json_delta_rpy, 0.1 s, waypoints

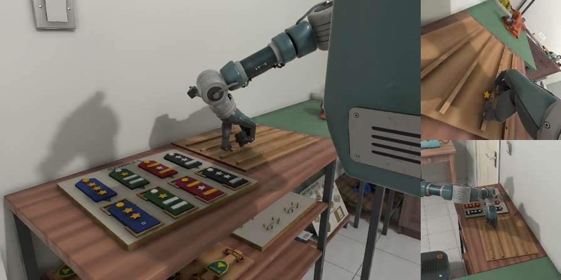R 555 -249 867, 0 0 -100, -2 -100 0, 19, tips 17 23 106, 17 71 108, 6 44 74, -10 40 66, -21 39 59. Base. Camera -37 399 1175, 70 -65 -30, -68 -73 -1

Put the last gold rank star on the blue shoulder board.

{"arm": {"position": {"x": 0.0, "y": -0.7, "z": -8.0}, "rotation": {"roll": 0.4, "pitch": -0.2, "yaw": -0.5}, "grip": 0.13, "thumb": {"thumb_x": -0.1, "thumb_y": 4.3, "thumb_z": 0.0}, "index": {"index_x": 0.9, "index_y": -7.6, "index_z": -0.8}, "middle": {"middle_x": 0.0, "middle_y": 0.0, "middle_z": 0.1}, "ring": {"ring_x": -0.1, "ring_y": 0.1, "ring_z": -0.1}, "little": {"little_x": 0.5, "little_y": -0.6, "little_z": -0.6}}, "base": {"forward": 0.0, "left": 0.1, "turn_left": 0.1}}
